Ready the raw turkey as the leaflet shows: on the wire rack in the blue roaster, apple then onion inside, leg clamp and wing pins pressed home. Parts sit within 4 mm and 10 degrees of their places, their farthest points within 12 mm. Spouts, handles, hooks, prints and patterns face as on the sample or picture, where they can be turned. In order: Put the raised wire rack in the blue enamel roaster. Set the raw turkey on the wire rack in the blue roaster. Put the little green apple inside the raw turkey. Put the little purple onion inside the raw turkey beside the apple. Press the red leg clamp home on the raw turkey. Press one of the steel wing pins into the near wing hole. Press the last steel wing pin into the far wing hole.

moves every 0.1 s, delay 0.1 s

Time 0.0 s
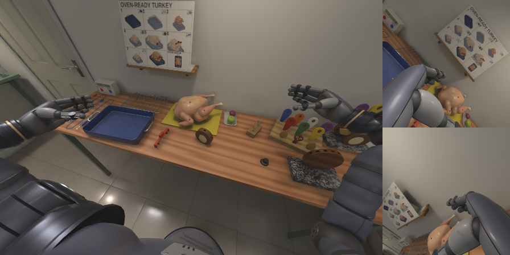C546 R588560343409512539539492592096t515488623i521606624m504606625r487607622l472604602e594614253 L415561332591511539540491409096t515512623i521394624m504394625r487393622l472396602e406624262

hold
R500497500 L500497500
R500491500e500491500 L500491500e500491500
R500483500e500482499 L500483500e501483499
R500477499e500478500 L500477499e500478500
R500474499e501477502 L500474499e496477502
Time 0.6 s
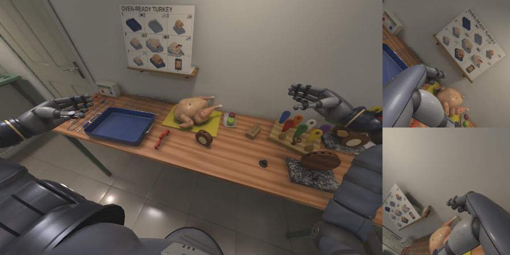C546 R588559343409512539539492592096t515488623i521606624m504606625r487607622l472604602e594613253 L415560332591511539540491409096t515512623i521394624m504394625r487393622l472396602e406624262

R500476500e501478502 L500477500e497478501
R500480500e500480500 L500481501e500480500
R500482500e500481499 L500482500e501481500
R500485500e499483498 L500484499e504483498
R500492500e498489497 L500492499e505489497
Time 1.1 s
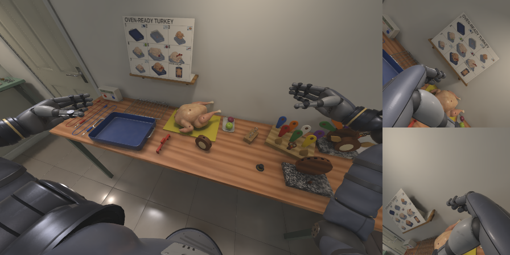C546 R588559343409512539539492592096t515488623i521606624m504606625r487607622l472604602e594613253 L415560332591511539540490409096t515512623i521394624m504394625r487393622l472396602e406624262

Re498496499
hold
R500500500 L500499501
hold
hold
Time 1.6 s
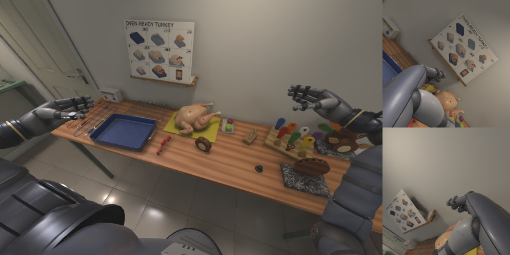C546 R588560343409512539539492592096t515488623i521606624m504606625r487607622l472604602e594614253 L415561332591511539540490409096t515512623i521394624m504394625r487393622l472396602e406624261

B496500506
B489500519
B480499536
R496497497 L496499496 B471499550
R495497497 B465498559
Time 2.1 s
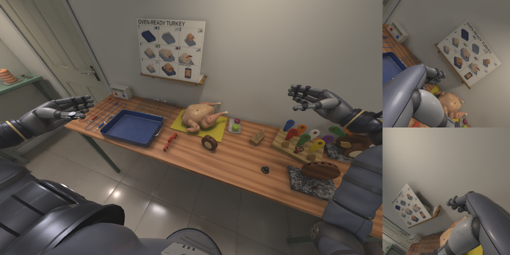C546 R588560343409512539539492592096t515488623i521606624m504606625r487607622l472604602e593614252 L415561332591512539540490409096t515512623i521394624m504394625r487393622l472396602e406624261

B461498565
R500499499 L500500497 B460497568
B461498567
B464498561
B468498552
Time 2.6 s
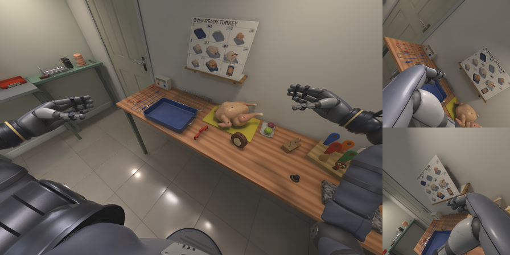C546 R588559344409512539539492592096t515488623i521606624m504606625r487607622l472604602e594614253 L415561332591511539540491409096t515512623i521394624m504394625r487393622l472396602e407625262

B475499541
L502499502 B484499526
R504502502 B494500512
R505503502 L505500505 B504500508
B515500515
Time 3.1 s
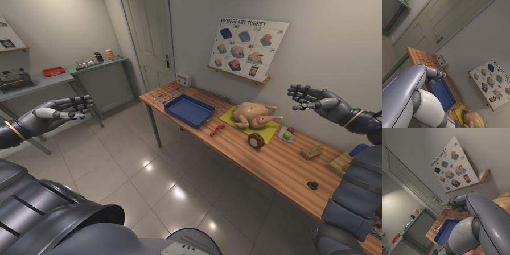C545 R588559344409512540539492592096t515488623i521606624m504606625r487607622l472604602e594614254 L415560332591511539540491409096t515512623i521394624m504394625r487393622l472396602e407625263

R501501503 L501501503 B526500530
R498501504 B536501543
R497501505 L498502503 B545502554
B552503562
L499501502 B558503567
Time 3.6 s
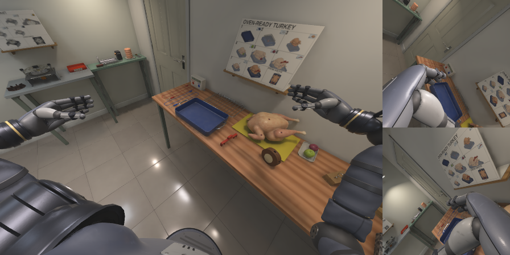C545 R588559344409512539539492592096t515488623i521606624m504606625r487607622l472604602e594614254 L415561332591511539540491409096t515512623i521394624m504394625r487393622l472396602e406624262

B562504571
R499500501 B564504575
B564505575
B562504572
R498499500 B558504567
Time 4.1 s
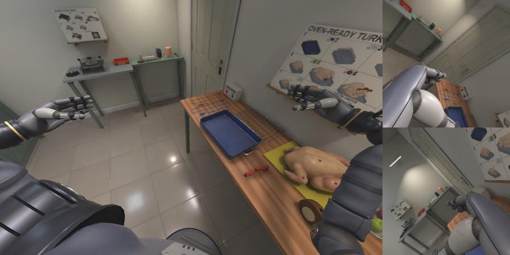C546 R587560344409512539539492592096t515488623i521606624m504606625r487607622l472604602e593614253 L414561332591511539540490409096t515512623i521394624m504394625r487393622l472396602e406624261

B553503560
B546503552
R500499497 B537502542
L500499498 B527502531
R500498496 B516501517
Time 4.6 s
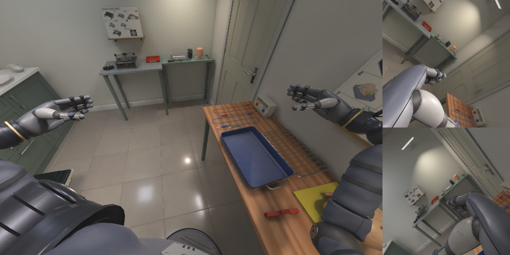C546 R588560343409512539538492592096t515488623i521606624m504606625r487607622l472604602e593614252 L415561332591511539540490409096t515512623i521394624m504394625r487393622l472396602e406624260

B506501505
R501498494 L501498496
L501499497
hold
hold
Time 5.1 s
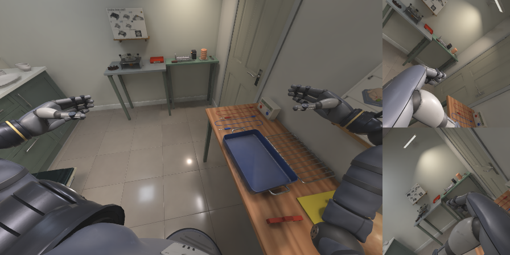C545 R588559343409512539539492592096t515488623i521606624m504606625r487607622l472604602e594614253 L415561332591511539540491409096t515512623i521394624m504394625r487393622l472396602e406625262

hold
hold
hold
hold
hold
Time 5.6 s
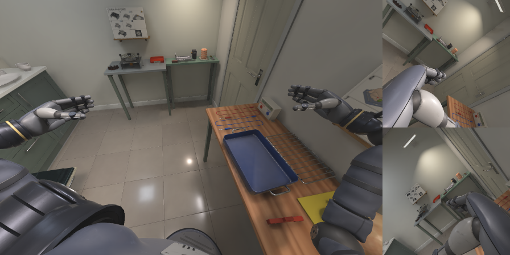C546 R588560343409512539539492592096t515488623i521606624m504606625r487607622l472604602e594614253 L415561332591511539540491409096t515512623i521394624m504394625r487393622l472396602e406625262

B500500500
Rr500498500
Ri501500500m501500500r500475500l501490505
Ri502500500m502500500r501445484l504460505
Rr502440459l507438484
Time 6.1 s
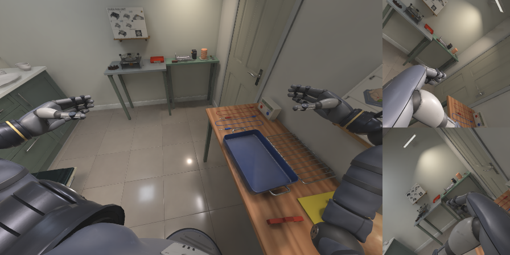C546 R588560343409512539539492592096t515488623i522605624m505606625r488580621l473591608e594614253 L415561332591511539540491409096t515512623i521394624m504394625r487393622l472396602e406624262

Ri502500500r503460446l506447457
Rr501486461l503474455
Rr501498483l500497472
Rr500500495l500500493
R501501500500500499500t500505501i500492501m500495500l501500496 L501500502499500501500
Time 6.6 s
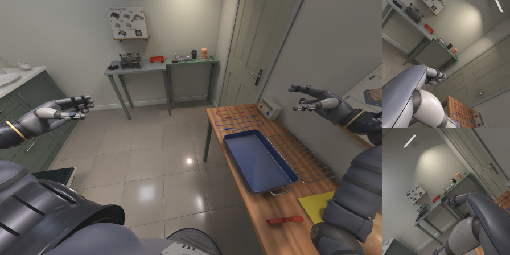C546 R588560343409512539539492592096t515488623i524605624m506606625r490540567l478539562e594614253 L415561332591511539540491409096t515512623i521394624m504394625r487393622l472396602e406624262

R504505499499499494500t500512501i500485501m500488500 L506503510496498504500
R508509499498499489500i500486501m500488500 L512507520493496507500
R512514499498499486500t500513500i500489500m500488500 L517512529491494510500
R513517499498498483500t500507500i500496500m500489500 L521518534491492513500
R512519500497498482500t500507500i500496500m500495500 L521525534492492514500
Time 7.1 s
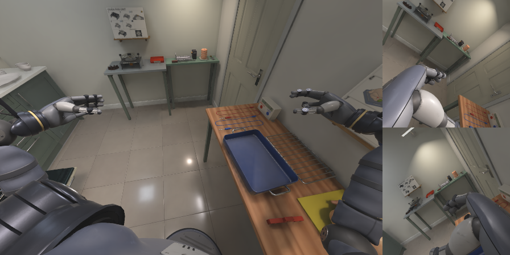C546 R592566343413533537534487593070t515504624i524588626m506590625r490540566l479539560e600611251 L422567345585530544549486414096t515512623i521394624m504394625r487393622l472396602e400620263

R512520501497498482500t500505500m501495500 L521531533494492515500
R511521501498498481500t500511500i500496500m500497500r500500499l500501499 L519538529497492515500
R511522501498498481500t500501500i500501500m500499500r500501500l500501500 L517543523499492515500
R511524501497498482500t500511500i500495500m500495500r500501499l500500499 L515548513502494515500
R512525502497498482500t500496500i500501500m501500500r500500501l500500501 L512550503505497514500
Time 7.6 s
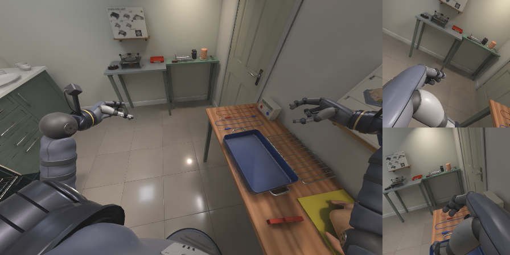C546 R600580343429563531525481595058t515511624i524585626m506585625r490541566l479539559e607606248 L431590359566554552563498422096t515512623i521394624m504394625r487393622l472396602e403622259

R512525503498498482500t500497500m500501500 L506549489508500513500
R513525503498498482500i500502500m500502500 L501543478509503511500
R513526503498498482500 L498531474508505508500
R513527504498498481500 L496519477506504505500e500487454
R514529505498498481500 L497509488503502502500e496490476
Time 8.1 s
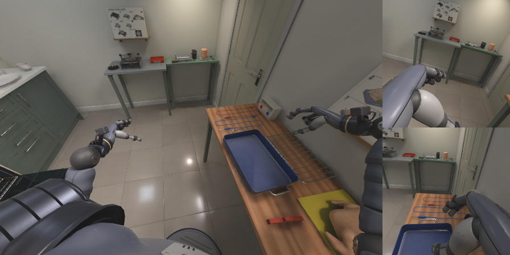C546 R608596345454585525513479597061t515509624i524585626m506585625r490540566l479539560e610604246 L432610349558557557557521421096t515512623i521394624m504394625r487393622l472396602e411623230

R515529506498497482500 Le498497494
R518530506497497482500
R519530506497498482500
R520530505498497482500
R522530504498497482500
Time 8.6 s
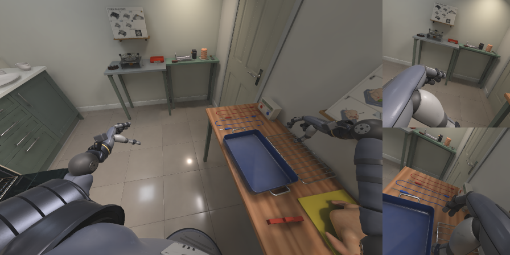C546 R619613348485597519501481598061t515509624i524585626m506585625r490540566l479539560e611603245 L431611348559557557557521420096t515512623i521394624m504394625r487393622l472396602e410622228

R524530505498497482500
R526531505498496482500
R528532505498496482500
R530532505498496482500
R533531504498496482500
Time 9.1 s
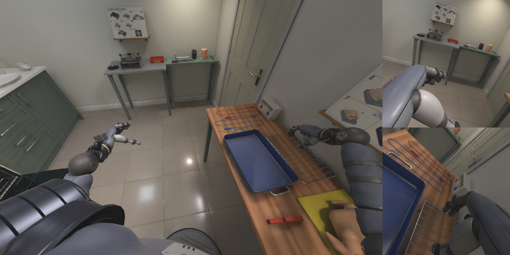C546 R635630350517597514488488599061t515509624i524585626m506585625r490540566l479539560e612602245 L431611348559557557557521420096t515512623i521394624m504394625r487393622l472396602e411622228

R534531504498496482500
R533534504499496484500
R527537503499496488500
R515535501499498493500
R504527500
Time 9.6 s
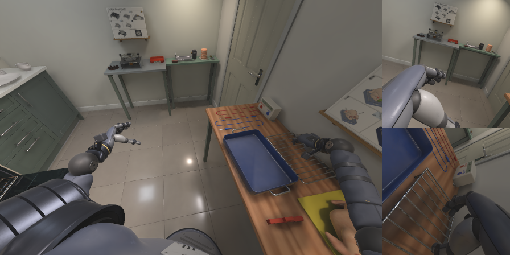C546 R652649352540591513479495598061t515509624i524585626m506585625r490540566l479539560e610602249 L431610348559557557557521420096t515512623i521394624m504394625r487393622l472396602e410622228

R499514500
hold
hold
hold
R506499501
R511497503
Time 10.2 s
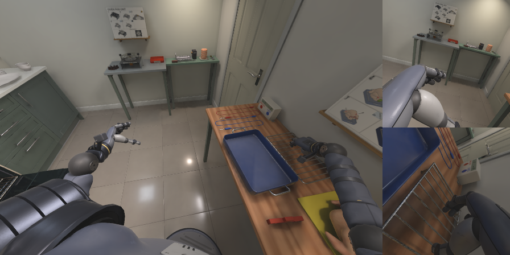C546 R652653352541590513479495598061t515509624i524585626m506585625r490540566l479539560e609602251 L432611348559557557557521420096t515512623i521394624m504394625r487393622l472396602e411622228

R512498504
R510500503
R506500501
hold
hold
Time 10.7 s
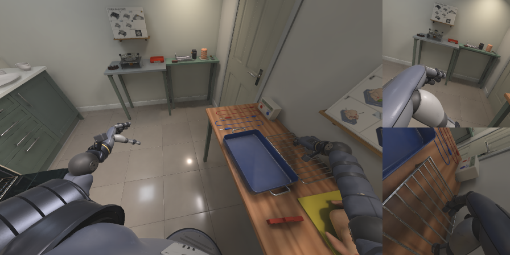C546 R657652353540591513479495598061t515509624i524585626m506585625r490540566l479539560e609599254 L432611348559557557557521420096t515512623i521394624m504394625r487393622l472396602e411622228

R500508500
R500516501
R500517501
R501514500
R500513500
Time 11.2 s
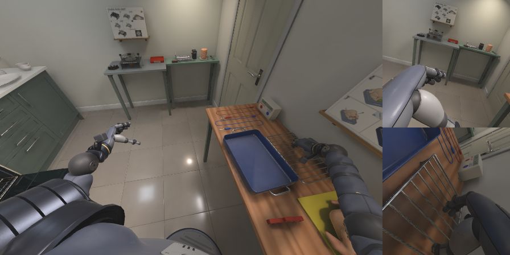C546 R657658353540591513479495598061t515509624i524585626m506585625r490540566l479539560e607599257 L432611348559557557557521420096t515512623i521394624m504394625r487393622l472396602e411622228

R499511499 L500500499
R500507499
hold
hold
hold
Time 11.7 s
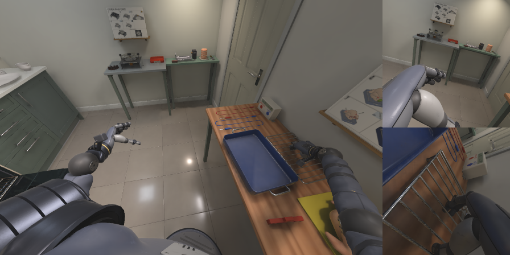C546 R657662353540590513479495598061t515509624i524585626m506585625r490540566l479539560e606599258 L432611348559557557557521420096t515512623i521394624m504394625r487393622l472396602e411622228

R500501500t500509500i500492500m500492500
R501502501t500511500i500489500m500489500
R501502501t500505500i500499500m500498500l500500499
R501502500t501513498i499498499m500496498r500500498l500500498
R502503500t502527494i499493498m499490496r500500497l501500497
R502503501t503533491i499486498m499484496
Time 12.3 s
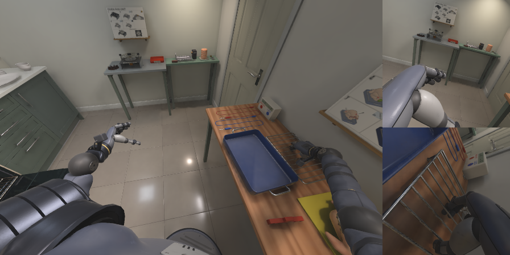C546 R658664353540590513479495598047t515518624i523579625m506581625r490540565l478539559e605598260 L432611348559557557557521420096t515512623i521394624m504394625r487393622l472396602e411622228

R501501502t502526493i499487498m499483496r500500497l501501497
R501500501t501524492i499480496m500481495r500500497
Rt500518495i499481496m500487497l500500498
R500498500t499513497i499488498m500493499r500500497l500500498
Rt499509499i499493500m500498501l500500498
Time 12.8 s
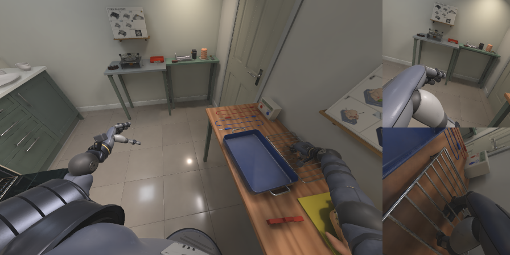C546 R658665353540591513479495598028t516528622i524573624m506569623r490540561l479540555e604597262 L432611348559557557557521420096t515512623i521394624m504394625r487393622l472396602e411622228

Rt499505500i499496501m500500501r500501497l500501498
Rt499502501i500498501m500501501r500501497l500501498
Rt499501500i500498500m500501500l500501498
Rt499501500i500498500m500502500r500501499
R499497500t499500500i500499500m500502500r499501500l500500501
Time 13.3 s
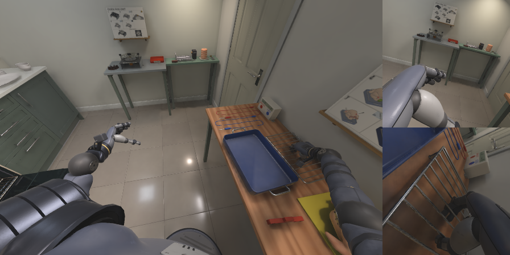C546 R658665353540590513479495598036t515523624i524575625m507572625r490541557l478541552e604597262 L431611348559557557557521420096t515512623i521394624m504394625r487393622l472396602e410622228

Rm500502500r499501502
Rt500499500r500500503l501499503
Ri499500500r500500504l501499503
R500498500r500499503l501499503
R500493500t500503500i500498500
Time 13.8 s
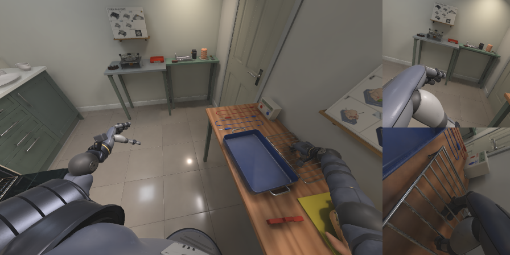C546 R658665353541590513479495598040t515520624i524576625m507575625r490541561l479540555e604597261 L431611348559557557557521420096t515512623i521394624m504394625r487393622l472396602e410622228

R500483500t501507499i500496499m499498499l500500499
R500478499t501510498i500495499m499496499r500501497l500500498
R500478499
R499482499t500508499i499495500m500496500l500501498
Rr500501497l500501498
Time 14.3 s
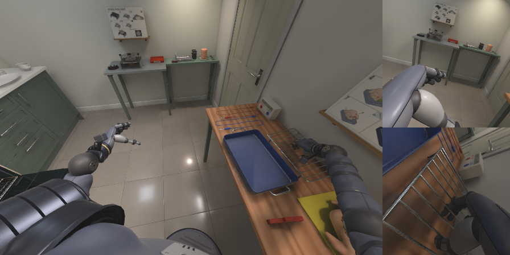C546 R658656354541590513479495598036t516523624i524575625m506574625r490541559l478540554e608598256 L431611348559557557557521420096t515512623i521394624m504394625r487393622l472396602e410622228

hold
Rt499507499i500496499m500498499l500501498
Rt499505500i500497500m500499500r500501499
Rt499503500i500498500m499500500r500500501l501500500
R498496500t499502500i500499500r500500502l501499502
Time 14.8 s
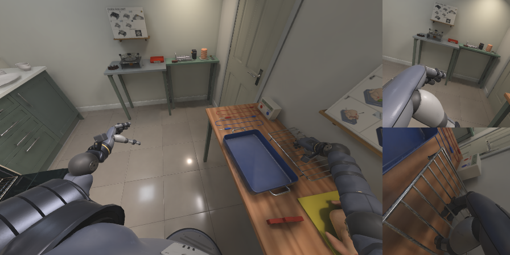C546 R658655353541590513479495598038t515521624i524575625m507574625r490543557l478542551e608598256 L431611348559557557557521420096t515512623i521394624m504394625r487393622l472396602e410622228

R490488500500500501500t500502500i500499500m500501500r500499503l501499503
R480479499499500503500t500502500r500499504l500499503
R472470499498500504500t500501500i500499500l500499503
R466465499498500505500r500499503l500499503
R463465499498500505500
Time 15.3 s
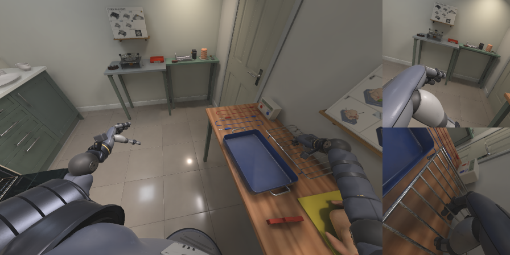C546 R648645353536592512479496598041t515519625i524576625m507575626r490541561l478540556e610601250 L431611348559557557557521420096t515512623i521394624m504394625r487393622l472396602e410622228

R461466499499500504500m500499500
R459468499499500504500t499503499
R457471498499499504500t499504499
R454477498499499504500
R452483497500499503500t500505499i499497499m500498499r500500499l501500499
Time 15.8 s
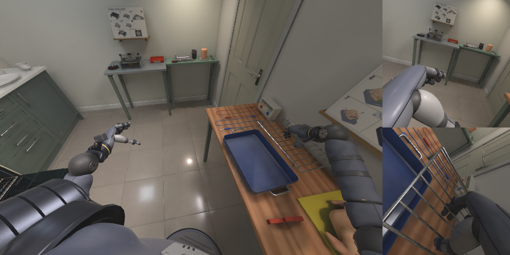C546 R626629353529595510479496598040t515520624i524576625m507575626r490541563l478539557e609603249 L431611348559557557557521420096t515512623i521394624m504394625r487393622l472396602e410622228

R451494497501499501500t500506499i499496499m500497499r500501498l501501498
R452505496502499499500t500507499r500500497
R456518495502499497500t500508499i500496500m499496499r500500497l500500498
R461529494502499495500t501509499i500496500r500500497l500500498
R468536492501500494500l500500498
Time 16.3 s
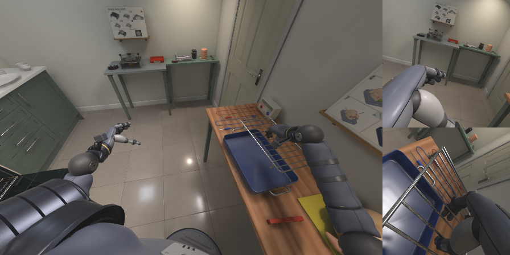C546 R600632351531594513478494597038t515521624i523575625m506574625r490541560l479540555e602612246 L432611348559557557557521420096t515512623i521394624m504394625r487393622l472396602e411622228

R475539492500501495500t500507499r500501498l500501498
R485537495499501497500t500505500i500497500m500498500
R494534497t499503500i500498500m500499500
R499529499500500499500t499502500m501500500r499500501l500500501
R500523499i500499500r499500502l501499502
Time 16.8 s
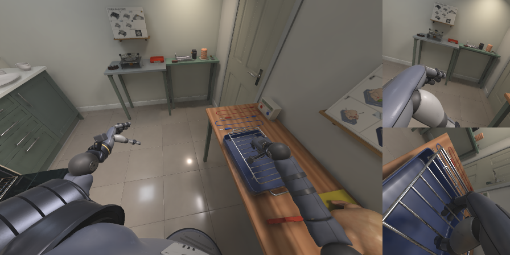C546 R591652348537592512478496598039t515520625i524575625m506574625r490542558l478541552e595619241 L432611348559557557557521420096t515512623i521394624m504394625r487393622l472396602e411622228

R500512499t500502499m500501500r500499503l501499503
R500503500r500499503
Rt500501500r500499503l500500502
Rt500504500i499497500m500498500l500500502
R500499499t500509499i499495499m500496499r500501500l501500500
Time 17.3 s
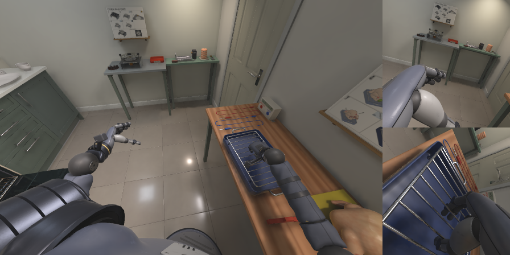C546 R591658348538592512478496598041t515519624i524576625m507575626r490540562l479540556e594620241 L432611348559557557557521420096t515512623i521394624m504394625r487393622l472396602e411622228

R501506498499501501500t500511498m500495499r500501497l500501498
R501513498498502501500t500508498i500496499m500497499
R500513498t499504499i500498500m500499499l500500498
R500509499t499502500
R499504499t499504500i499497500
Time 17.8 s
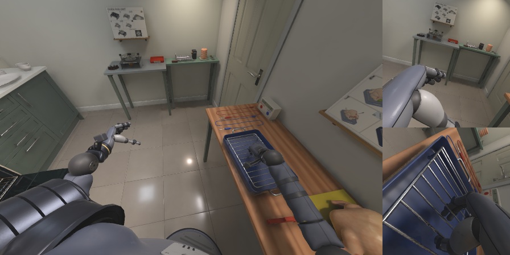C546 R592663347537592510480497598038t516521624i524575625m507574625r490541559l478541554e593621240 L432611348559557557557521420096t515512623i521394624m504394625r487393622l472396602e411622228

Rt500508499i499495500m499497500r500501499l500500499
Rr500501498l500501498
R500499500t500507499i500497500
R500500500t500504500i500498500m500499500
R500498500t500501500i500499500r500500501l500500501
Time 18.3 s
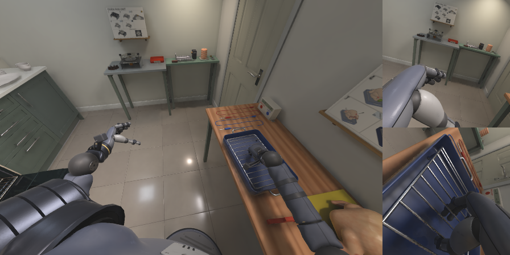C546 R592664347537592510480497598038t515521624i523575625m506574625r490542557l478541552e593621240 L432611348559557557557521420096t515512623i521394624m504394625r487393622l472396602e411622228

R500496500t500499500i500501500m500501500
R500495500t500498500i500502500m500502500l500499501
R500495499t500498500i500503500m500504500
R500495499t500497500i500504500m500505500
R499495500t499490500i500510500m500510500r500498503l501499502
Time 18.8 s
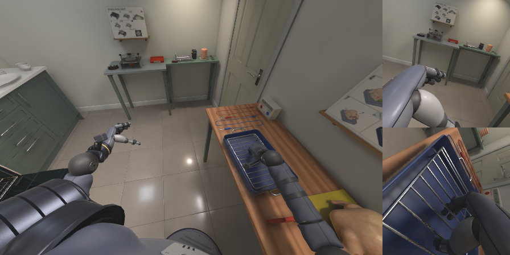C546 R592662347537592510480497598046t516517625i524578626m506578626r490542559l478540553e593621240 L432611348559557557557521420096t515512623i521394624m504394625r487393622l472396602e411622228

R499494500t499489500i500507500m500509499r500499505l501498503
R499493500t499490499m500507498l501498503
R500491499t500497499m500501499r500500504l501499503
R501486499t500501500
R501483500m500498501r500500502 L500500500
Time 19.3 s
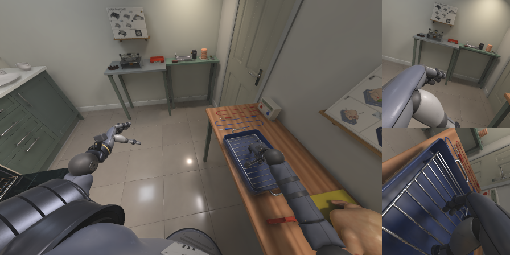C546 R592658347537592510480497598065t515506624i524586626m507587625r490541564l479538557e594620241 L432611348559557557557521420096t515512623i521394624m504394625r487393622l472396602e411622228

R501483500l500500501
R500489500t500501500r500500501
Rm500499500
Rl500501501
hold
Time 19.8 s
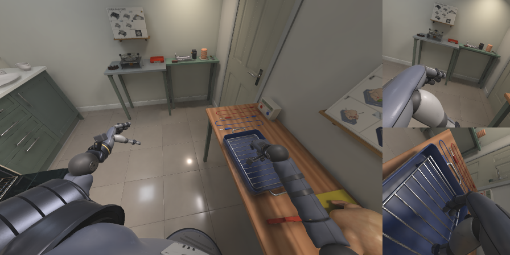C546 R592652348537592510480497598062t515508624i524586626m507585625r490541566l479539559e595619242 L431611348559557557557521420096t515512623i521394624m504394625r487393622l472396602e411622228

hold
hold
R500501499
R500502499
R500501500
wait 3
R500488499
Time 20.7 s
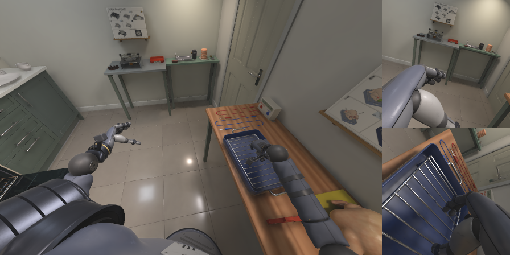C546 R592653347537592510480497598062t515508624i524586626m507585625r490541566l479539559e595619242 L431611348559557557557521420096t515512623i521394624m504394625r487393622l472396602e411622228

R499475498
R498465494
R496459489
R494458484
R493460481499501500500
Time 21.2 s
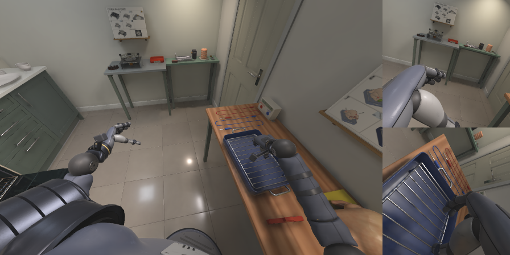C546 R590636344537592511480497598062t515508624i524586626m507585625r490541566l479539559e599616242 L431611348559557557557521420096t515512623i521394624m504394625r487393622l472396602e411622228

R492461480
R493463481
R495470485
R496479490
R499489495
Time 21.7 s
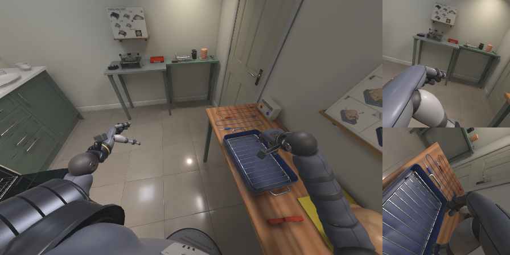C546 R587617334537592510481497598062t515508624i524586626m507585625r490541566l479539559e602613244 L432611348559557557557521420096t515512623i521394624m504394625r487393622l472396602e411622228

R500496499
hold
hold
B500500499
B501500494
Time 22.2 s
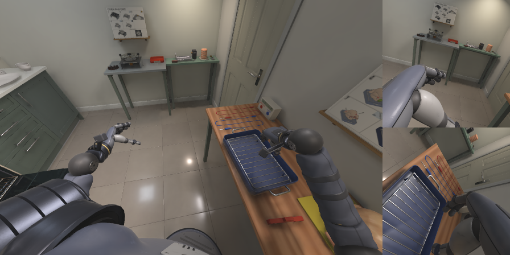C546 R586615333537592509481498598062t515508624i524586626m507585625r490541566l479539559e602612244 L431611348559557557557521420096t515512623i521394624m504394625r487393622l472396602e411622228

B501500483
B502500469
R502501499 L502500500 B503500457
B504500447
L502499501 B505500439
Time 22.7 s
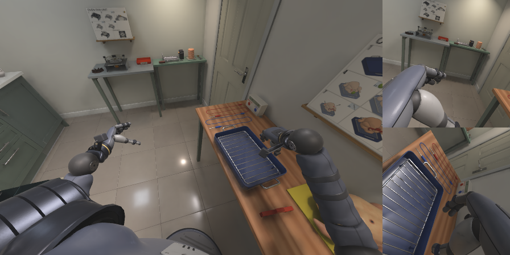C546 R587615333537592509481498598062t515508624i524586626m507585625r490541566l479539559e603612244 L432611348559557557557521420096t515512623i521394624m504394625r487393622l472396602e411622228

R501500499 L501499501500501500500 B506500433
B506500428
B506500425
B506500425
B506500427
